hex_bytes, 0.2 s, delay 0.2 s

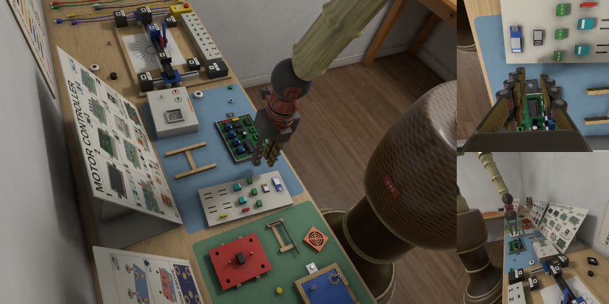R 164 687 480, -1 100 0, -94 -1 -35, 23. Base. Camera 755, 8 81 58, 99 -10 0

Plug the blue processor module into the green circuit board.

8A67B788B7F27EC812D3D800800800
